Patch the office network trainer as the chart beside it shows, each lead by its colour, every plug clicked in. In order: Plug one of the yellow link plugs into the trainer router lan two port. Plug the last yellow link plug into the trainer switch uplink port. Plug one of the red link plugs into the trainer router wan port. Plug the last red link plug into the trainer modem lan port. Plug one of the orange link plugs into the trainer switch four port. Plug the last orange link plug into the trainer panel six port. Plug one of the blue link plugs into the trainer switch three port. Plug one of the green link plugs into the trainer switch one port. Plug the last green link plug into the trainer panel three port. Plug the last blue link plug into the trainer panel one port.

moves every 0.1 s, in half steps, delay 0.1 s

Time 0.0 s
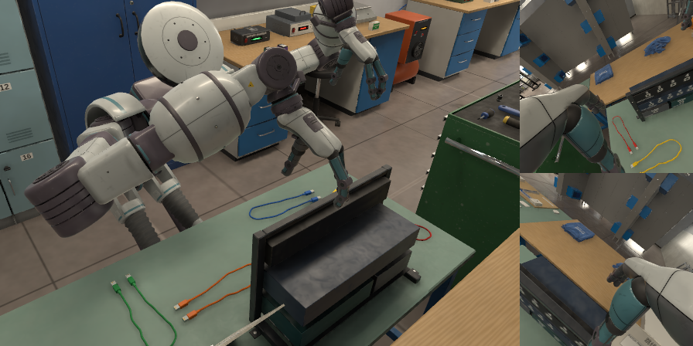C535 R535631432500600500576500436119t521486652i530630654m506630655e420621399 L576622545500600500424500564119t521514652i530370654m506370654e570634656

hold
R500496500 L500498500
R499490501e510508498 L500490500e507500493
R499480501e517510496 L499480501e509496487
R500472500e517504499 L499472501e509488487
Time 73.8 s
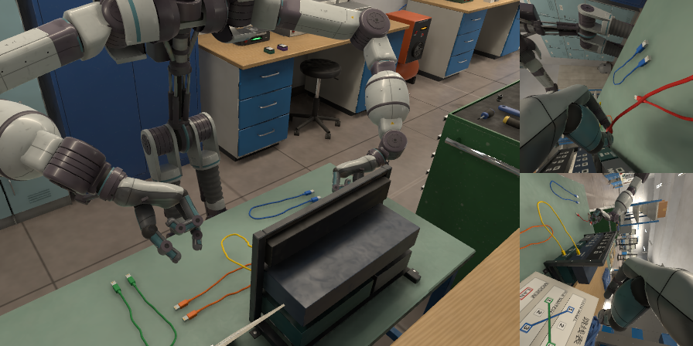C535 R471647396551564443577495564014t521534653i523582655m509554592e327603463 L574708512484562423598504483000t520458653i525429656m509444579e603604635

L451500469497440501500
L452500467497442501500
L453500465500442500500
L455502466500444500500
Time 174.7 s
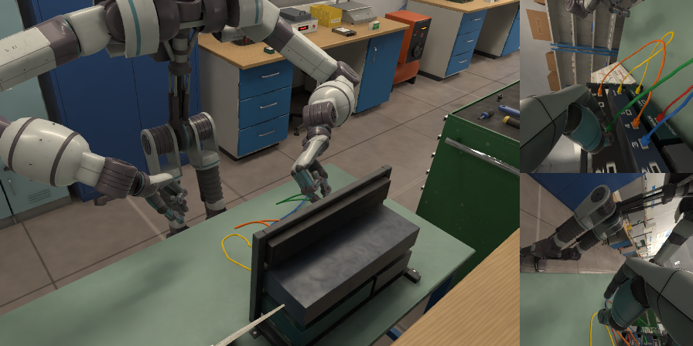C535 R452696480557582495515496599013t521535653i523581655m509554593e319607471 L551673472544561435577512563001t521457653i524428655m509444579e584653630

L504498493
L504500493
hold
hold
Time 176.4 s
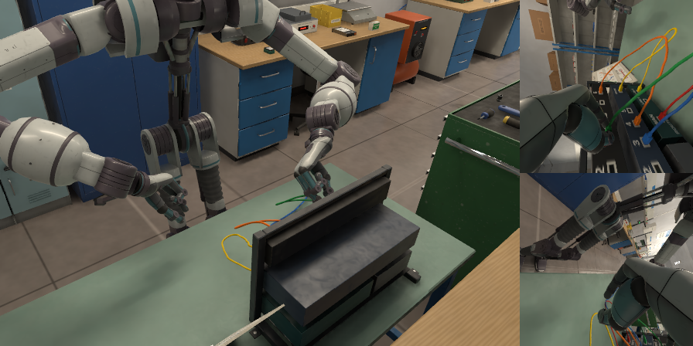C535 R452696480557582495515496599013t521535653i523581655m509554593e319607471 L552673470544561434577513563000t523456653i524429655m509445579e584652628

L511502490
L513500487
L516502484
L517504482
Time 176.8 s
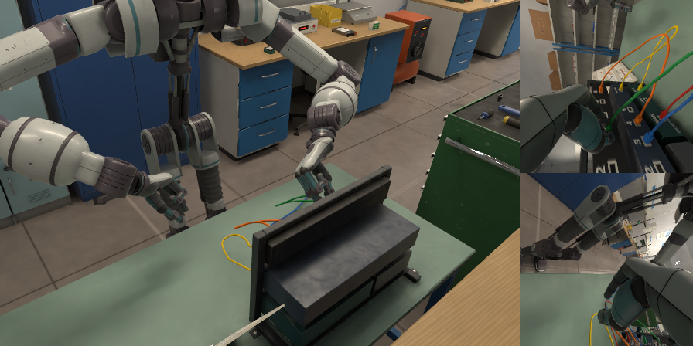C535 R452696481557582494515496599013t521535653i523581655m509554593e319607471 L553673469544561434577513563000t523456653i524429655m509445579e585652627

L517504482
hold
hold
hold
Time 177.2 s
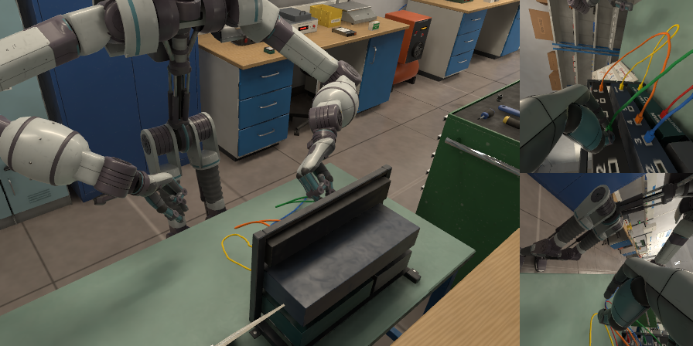C535 R452696481557582494515496599013t521535653i523581655m509554593e319607471 L554673468543562434577513563000t524456653i524429655m509445579e585651626

L511504490
L508504495
L503504499
L501504503
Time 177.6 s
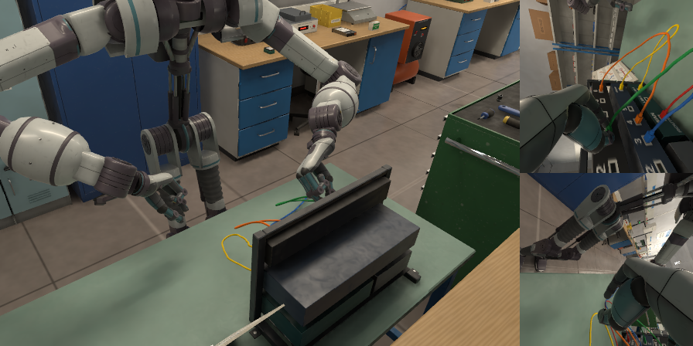C535 R452696480557582494515496599013t521535653i523581655m509554593e319607471 L553673469544561434577513563000t523456653i524429655m509445579e585651627

L499502502
L499502502
hold
hold
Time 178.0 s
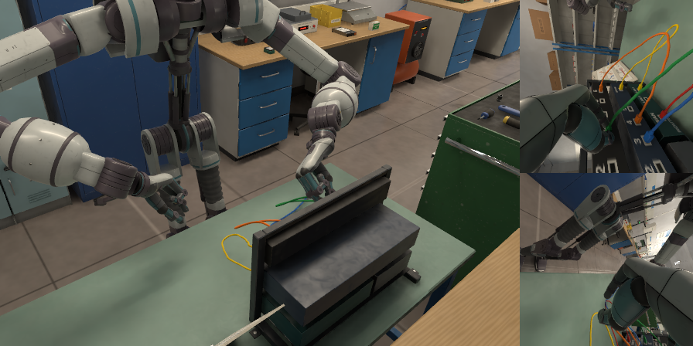C535 R452697480557582495515496599013t521535653i523581655m509554593e319607471 L553673469544561434577513563000t522456653i524429655m509445579e584652627

R503490483501504498500 Lt501486496i502514495
R508478463500510496500 L500500500t501500500i500501500
R512464440499516495500 Lt500501500i500499500
R517456424499518495500 L499498502
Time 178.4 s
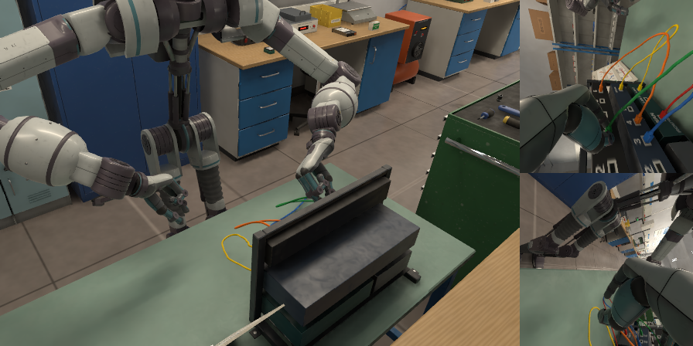C535 R454692473559581491522495598013t521535653i523581655m509554593e319605471 L553673469544561434577513563002t522458653i524427655m509445579e584652627

R520450414498522492500 L490492513t500500499i500500499
R521448410498524492500 L476482528500498500500t500501500i500500499
R518446411496524491500 L461470547500490500500t500505500i499496500m500500501
R520446412496524491500 L451464559500480500500t500507500i499492500m500500502
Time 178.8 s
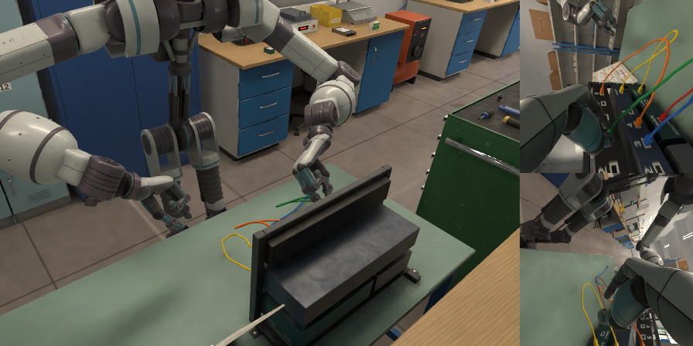C535 R458681454560577480537495593013t521535653i523581655m509554593e318601470 L549670474546561436575513565004t522460653i524426654m509445579e583653631

R520448412496524491500 L455480571501466498500t500505500m500501509
R521448410495524492500 L471500580499454497500m500501506
R521446410495524492500 L490520587499446497500m500503506
R521446410495524492500 L505530589502444497500m500502505
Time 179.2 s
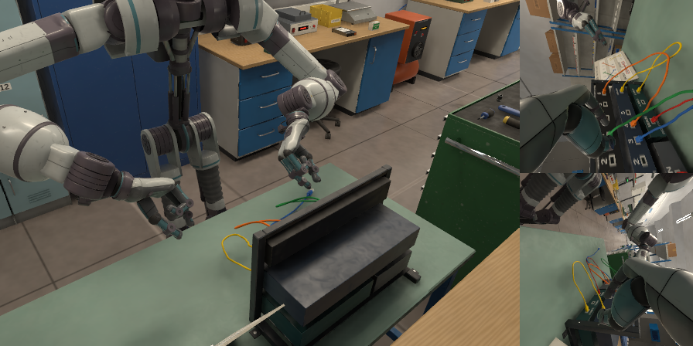C535 R462670435560574469552494585013t521535653i523581655m509554593e319600470 L544669491562561451553512584012t522465653i523418655m509446586e570668639

R521446410493524491500 L511536590502444497500t499500500
R522448411493524491500 L514538590502444497500
R522448411492524493500 L513540589503444495500m500499502
R522448411492524493500 L515538588503444495500e423548529
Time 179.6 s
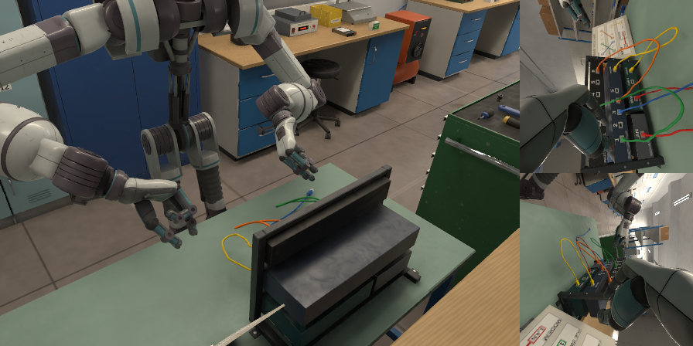C535 R466658416557569456565494576013t521535653i523581655m509554593e322603468 L547677511576561479518511598011t521465653i523418655m509448591e553680648

R520450414494524494500 L515538588503444495500m500499502e427540524
R521454422494522494500 L515538588504444498500m500499501
R516462437494518494500 L515542588504444498500m500499501
R510476455495512497500 L516544586504446498500m500499501
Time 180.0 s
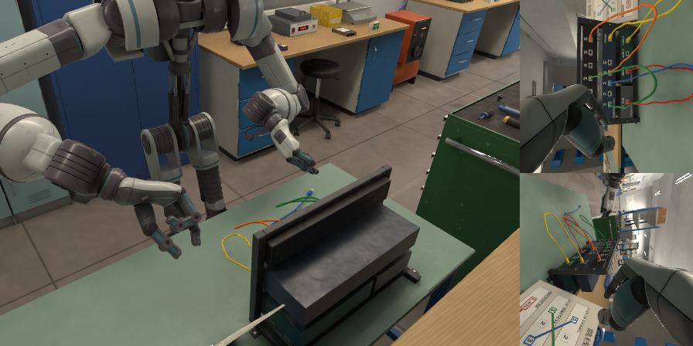C535 R470649399553565445575494565013t521535653i523581655m509554593e326607465 L551685531579561510480510598012t521465653i523418655m509447592e539687654

R504488477 L516546586504446498500
L518552583505444499500
R502502501500502500500 L518562576505444499500e396538506
L515572565505446499500e358546500
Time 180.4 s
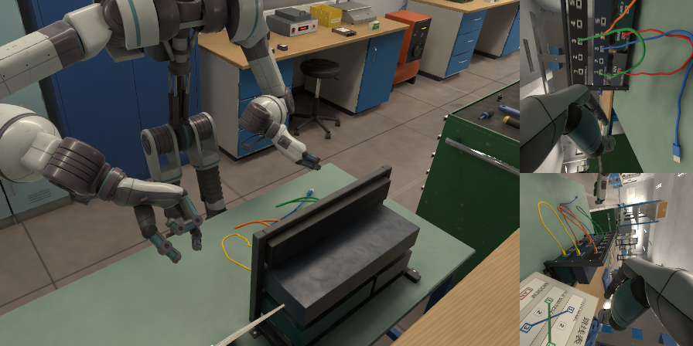C535 R471647396551564443577494563013t521535653i523581655m509554593e327608464 L555696549569561540445508583012t521465653i523418655m509446593e523693658

L510586546505446499500e367544477
L508596526504446498500e400536453
L508598510504450498500e399534435
L506594501503458499500e410528433
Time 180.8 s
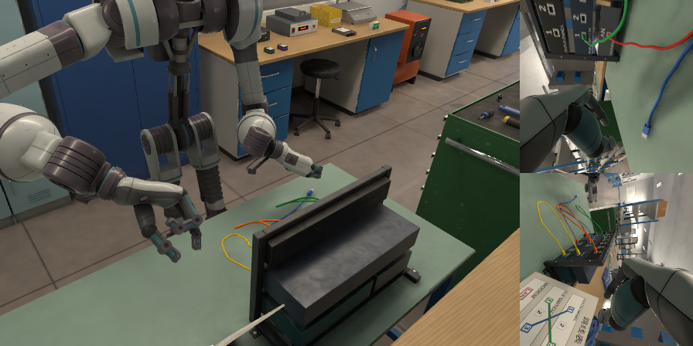C535 R471647396551564443577494563013t521535653i523581655m509554593e327608464 L556714558549559564418506557012t521465653i523418655m509446593e499701650

L501574498502474501500
L500552500
L500528500
hold
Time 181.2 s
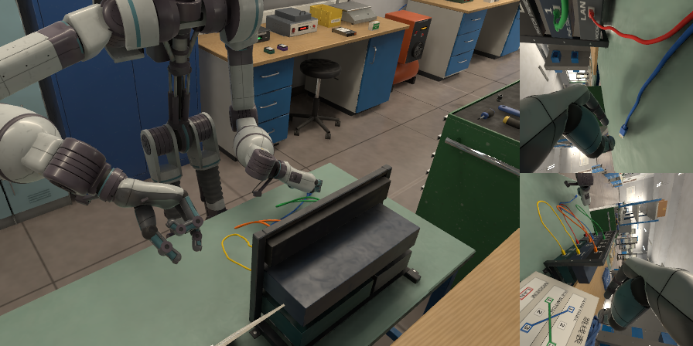C535 R471647396551564443577494563013t521535653i523581655m509554593e327608464 L556726558540559570412505547012t521465653i523418655m509446593e491703645

R500500500
L500500500
hold
hold
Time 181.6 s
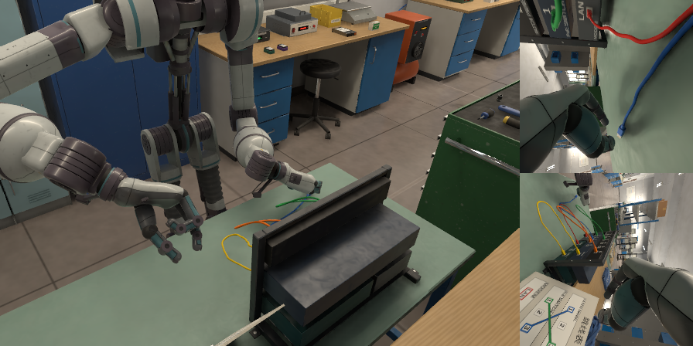C535 R471647396551564443577494563013t521535653i523581655m509554593e327608464 L556726558541559570412505547012t521465653i523418655m509446593e491703645

hold
L499500502
hold
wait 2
L500514500
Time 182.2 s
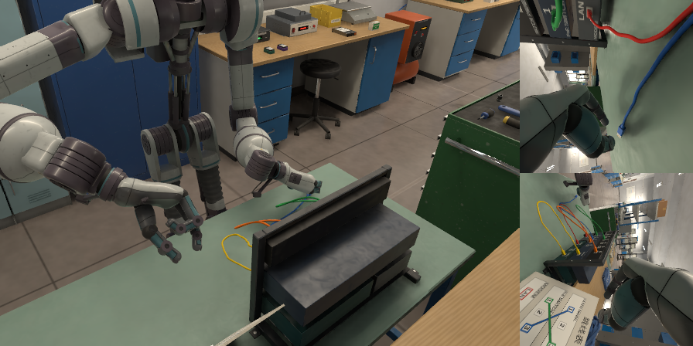C535 R471647396551564443577494563013t521535653i523581655m509554593e327608464 L556726558541559570412505547012t521465653i523418655m509446593e491702645

L499526502
L501532503
L501530503
L500522500
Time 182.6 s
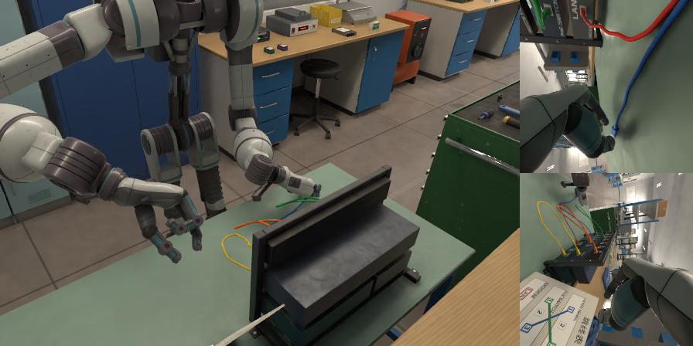C535 R471647396551564443577495563013t521535653i523581655m509554593e327608464 L556732558541559570412505547012t521465653i523418655m509446593e490702646

L498516499500502500500
hold
hold
hold
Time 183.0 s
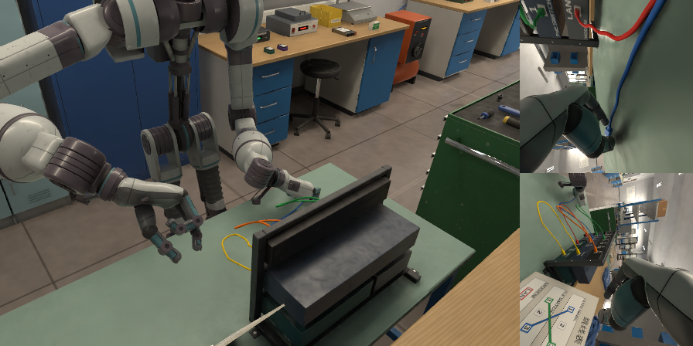C535 R471647396551564443577495563013t521535653i523581655m509554593e327607464 L556734558541559570412505548012t521465653i523418655m509446593e490702646

hold
L502504501
L500506500
L500504500
L500502500
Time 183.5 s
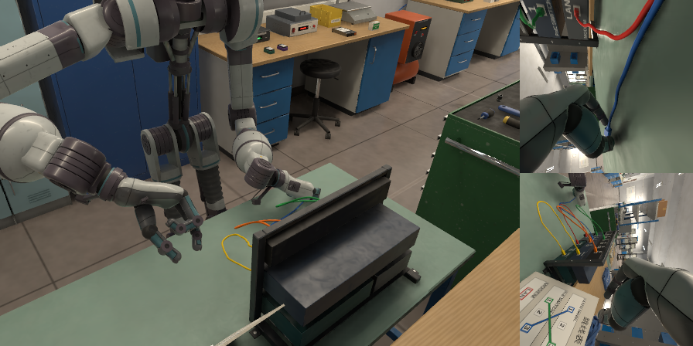C535 R471647396551564443577494563013t521535653i523581655m509554593e327608464 L556735558541559570412505548012t520465653i523418655m509446593e490702646

Lt502501501
hold
Lt502500500
Lt501496500i500504500
Lt501495500
hold
Lt502495500i501504500
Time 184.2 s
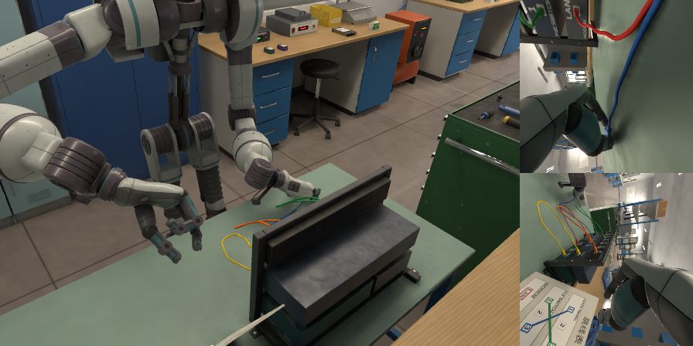C535 R471647396551564443577494563013t521535653i523581655m509554593e327608464 L556735558541559570412505548007t520461653i523421655m509446593e490702646

Lt502496500i501504500
Lt501495500i500505500
Lt501496500i501506500
Lt501498500i501504500
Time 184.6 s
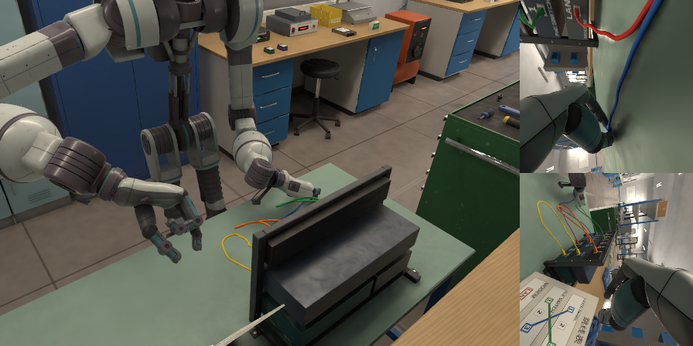C535 R471647396551564443577494563013t521535653i523581655m509554593e327608464 L556735558541559570412506548002t520457653i523423656m509446593e490702646

Lt501495498i501506498m500500499
Lt502490497i502512496m500500496
Lt502485495i503516494
Lt502487496m500500496
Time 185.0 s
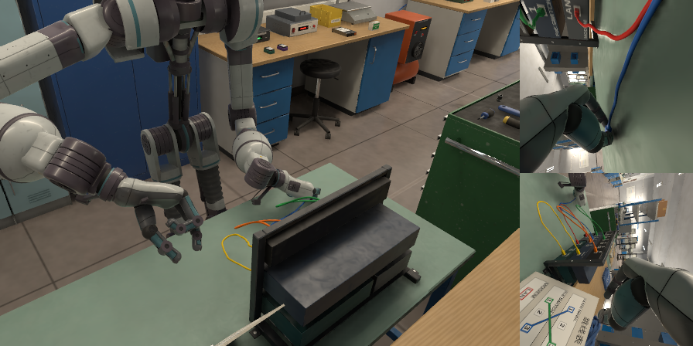C535 R471647396551564443577494563013t521535653i523581655m509554593e327608464 L556735558542559569412506548000t521455653i524425655m509446590e490702646

Lt502487496i502516495m500500496
Lt503487496i502515495m500500496
Lm500500496
Lm500500496
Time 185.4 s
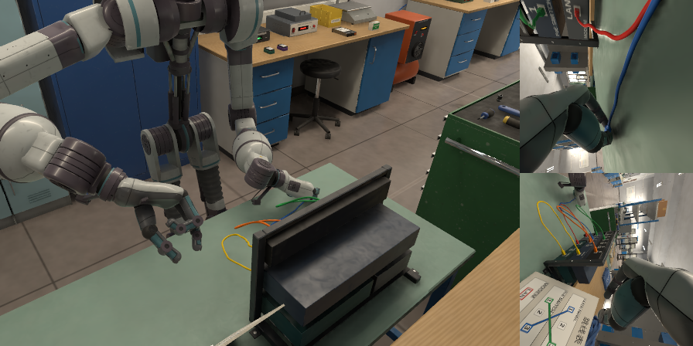C535 R471647396551564443577494563013t521535653i523581655m509554593e327608464 L556735558542559569412506548000t520455652i524425655m509446585e490702646

L500500500
L500486500t504487496m500500496
L500466500502502501500e510498503
L497438501502518501500t504492498i502511497m500499497e500492528
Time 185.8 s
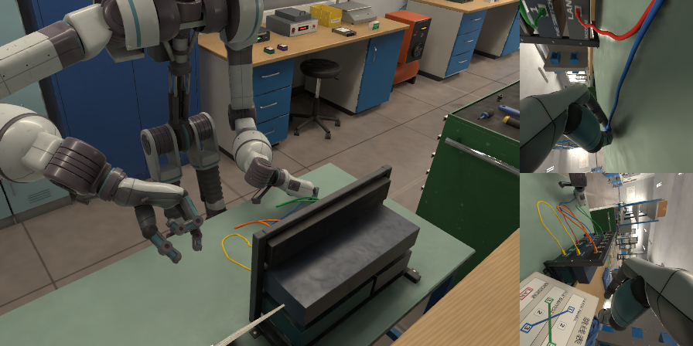C535 R471647396551564443577494563013t521535653i523581655m509554593e327607464 L556731558542559569412505548000t520455652i524426655m509445581e491702646

L495418501501538503500t503495499i501507498m500499498e492486556
L494408503502550504500
L496404500502554504500t502492498i501509497
L499402490501556503500t502490497i501511497
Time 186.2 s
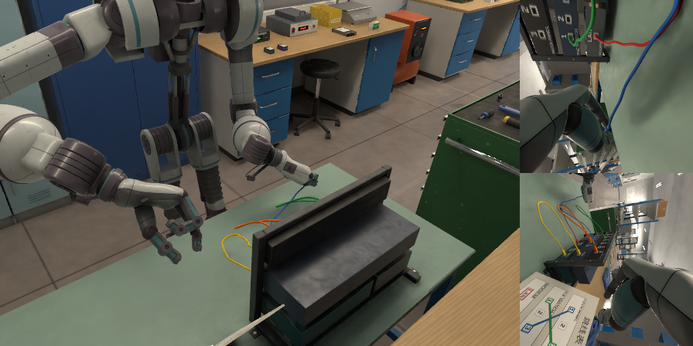C535 R470647396551564443577494563013t521535653i523581655m509554593e327607464 L556713557560559554432503573000t521456653i524425655m509444579e494698660

L501406482502556504500t503489496i502512496e583464563
L503416464503556502500t503487496i502513496e596466543
L506424447503556502500t503486496i503515495e603468522
L508436435503558502500
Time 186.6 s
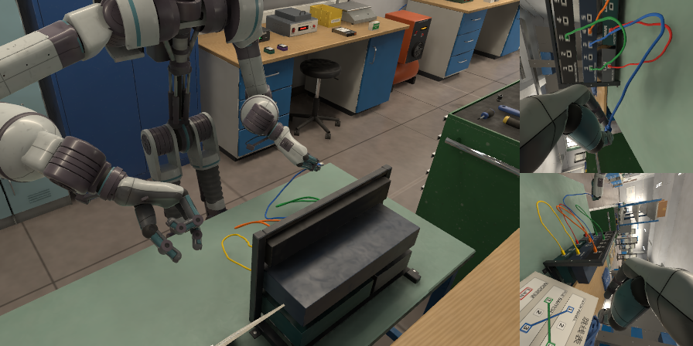C535 R471647396551564443577495563013t521535653i523581655m509554593e327608464 L557695549576559527467500594000t521455652i524426655m509444579e513691669

L511442427502558504500i502515495
L514450422502556504500
L515454420503556502500
L516458419503558502500
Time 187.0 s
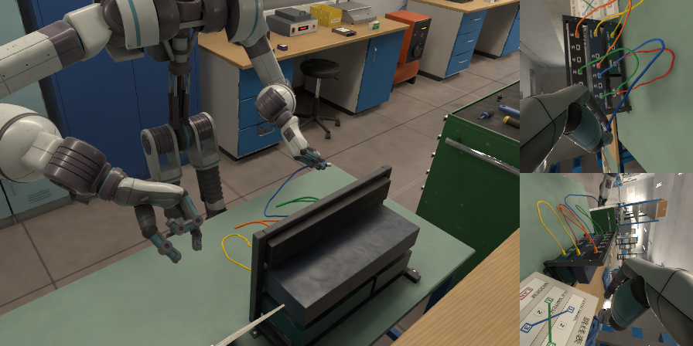C535 R471647396551564443577495563013t521535653i523581655m509554593e327608464 L559684532581559497506497600000t520455653i524426655m509444579e536684666

L517460417502558504500
L517460417502558504500
L518460415503558502500
L521460417503560502500
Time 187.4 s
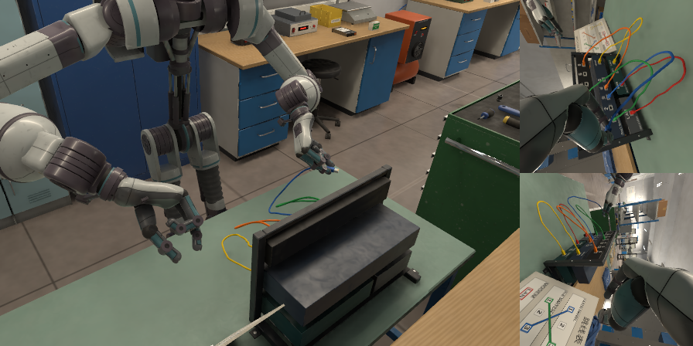C535 R471647396551564443577495563013t521535653i523581655m509554593e327607464 L561675514573560467545494589000t520455653i524426655m509445579e561670659

L527464419503558502500
L542482425502552504500
L551502433501542503500
L548510450501526503500
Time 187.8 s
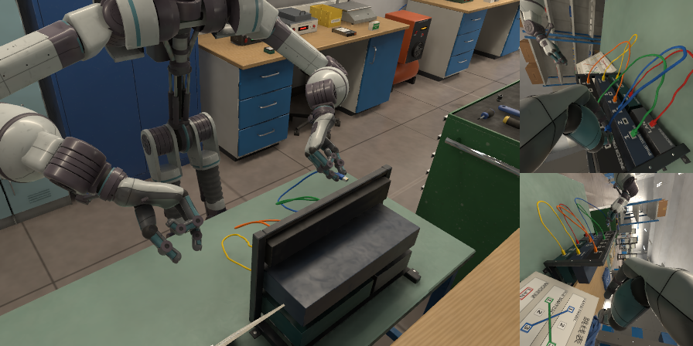C535 R471647396551564443577495563013t521535653i523581655m509554593e327607464 L568671497557561445574491567000t520455653i524426655m509445579e579652652

L535508465
L517504480t504489497i502512496
Lt504491497i502511496
Lt503495499i501506498
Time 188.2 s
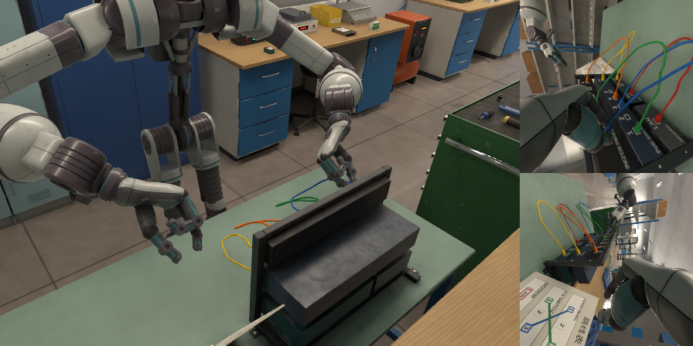C535 R471647396551564443577495563013t521535653i523581655m509554593e327607464 L572672492554561442577492563000t521455653i524426655m509445579e582650648

L502500501
hold
hold
hold
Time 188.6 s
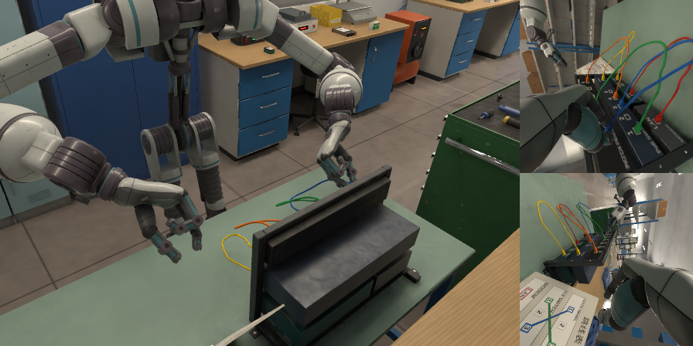C535 R471647396551564443577495563013t521535653i523581655m509554593e327607464 L572672492554561442577492563001t521456653i524425655m509445579e582650648

L500502500
hold
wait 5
L503500499
L506502497
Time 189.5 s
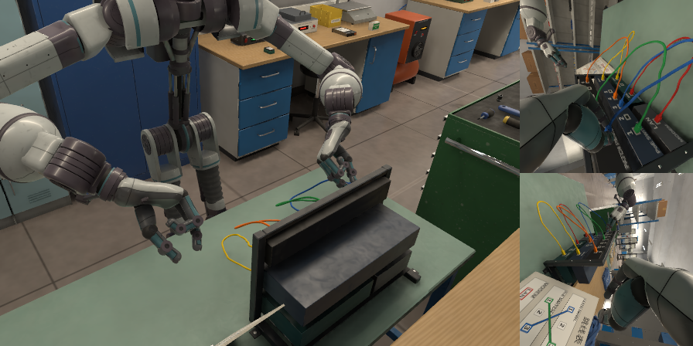C535 R471647396551564443577494563013t521535653i523581655m509554593e327608464 L572673492554561442577492563001t521456653i524425655m509444579e582650648

L506502497
L506502497
L506502497
L506502497
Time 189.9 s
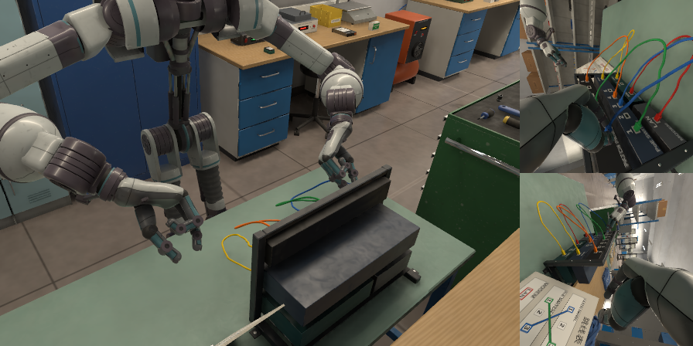C535 R471647396551564443577495563013t521535653i523581655m509554593e327608464 L574673491554561442577492563001t521456653i524425655m509445579e582650648

L505502496
L505500496
L506500494
L506500494
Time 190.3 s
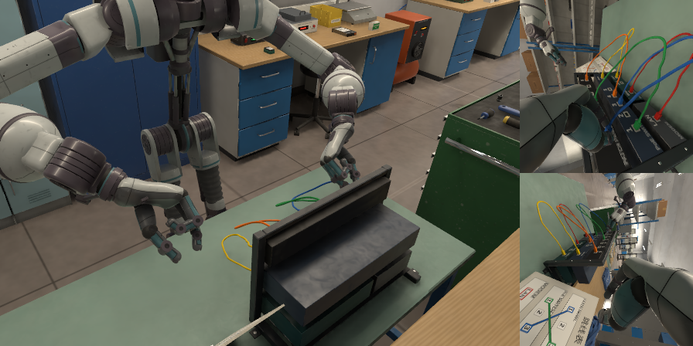C535 R471647396551564443577495563013t521535653i523581655m509554593e327608464 L575673490554561442577492563001t521456653i524425655m509444579e582650647

L503500495
hold
Lt500492498i501508498
Lt500490497i501509497
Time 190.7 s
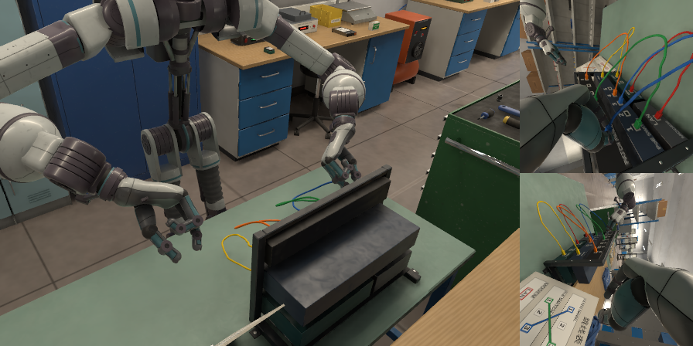C535 R471647396551564443577495563013t521535653i523581655m509554593e327608464 L575673490554561442577492563001t522456653i524425655m509444579e582650646

Lt501487496i502513496
L502500497t503479492i504521492m500500501
L505500496t504473489i505527489
L506500494
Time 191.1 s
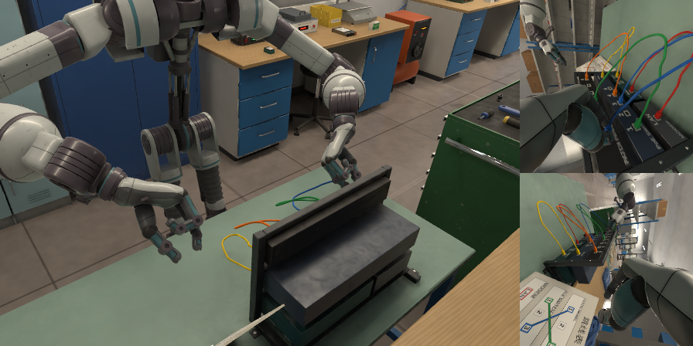C535 R471647396551564443577495563013t521535653i523581655m509554593e327608464 L575673490554561442577492563000t521454653i525426655m509445579e582650646

L507500492i504528489
L509500489m500500499
L511500486
L511500486
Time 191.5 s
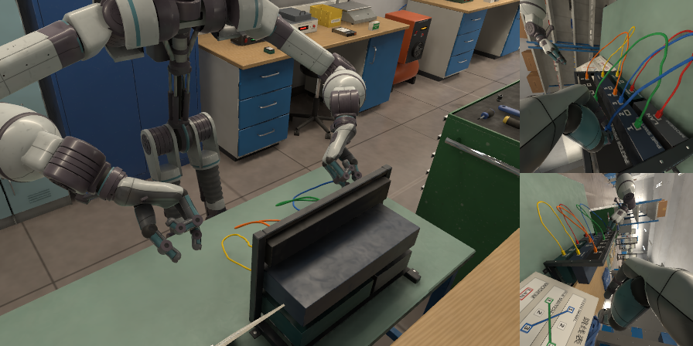C535 R470647396551564443577495563013t521535653i523581655m509554593e327608464 L576673489554562442577492563000t521454652i524426655m509445579e583650645

L515502483
L517502482
L517502482
L514502485
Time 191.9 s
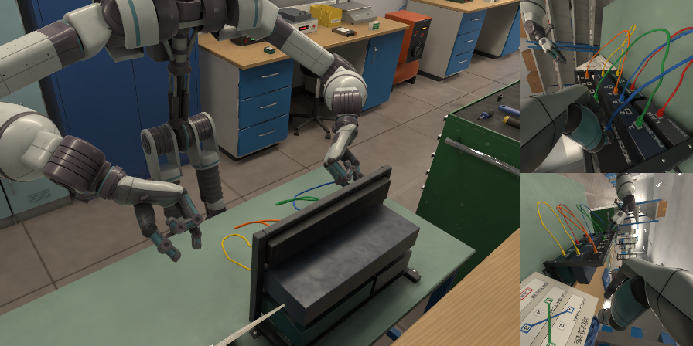C535 R470647396551564443577495563013t521535653i523581655m509554593e327607464 L577673487553562442577492563000t522454652i525427655m509445579e583650644

hold
hold
hold
L510502492
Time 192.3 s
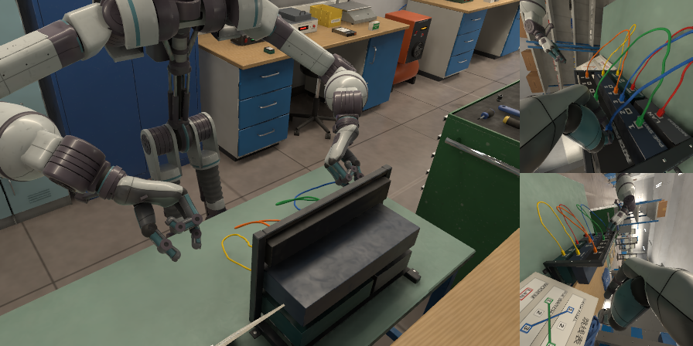C535 R470647396551564443577495563013t521535653i523581655m509554593e327607464 L577673487553562442577492563000t523455653i525427655m509445579e583650643

L505502499
L502502501
L497502505
hold
